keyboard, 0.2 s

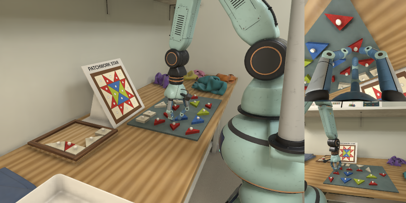R 99 359 843, 0 100 0, -100 0 8, 22, tips 0 -19 147, 17 10 147, -17 10 147. Base. Camera 419, 0 33 95, 100 -1 0

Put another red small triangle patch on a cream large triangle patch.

> a1 f14
